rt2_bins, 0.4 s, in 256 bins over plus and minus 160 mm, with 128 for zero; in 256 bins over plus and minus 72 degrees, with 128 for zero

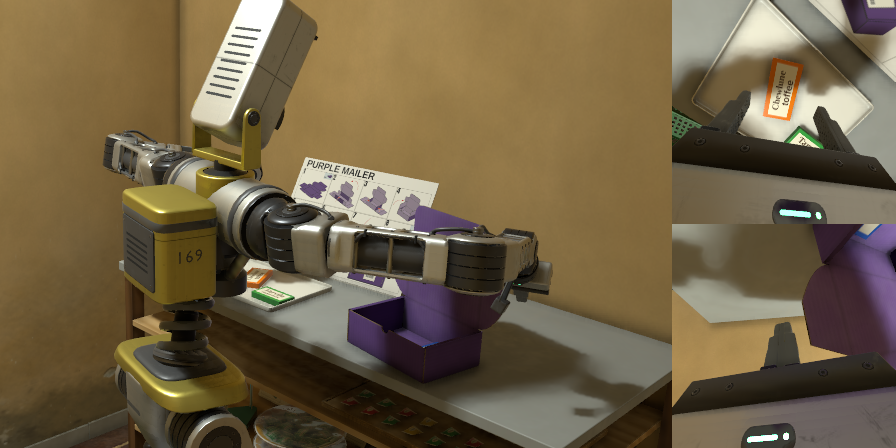R 558 -244 176, 60 44 -67, -59 81 0, 0. L 365 466 102, 20 17 -97, 66 -75 0, 85. Base. Camera -667 -1367 768, 55 79 -28, 83 -56 5

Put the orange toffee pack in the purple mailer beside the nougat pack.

0 128 128 128 128 128 128 254 129 129 120 128 128 129 77 128 128 128
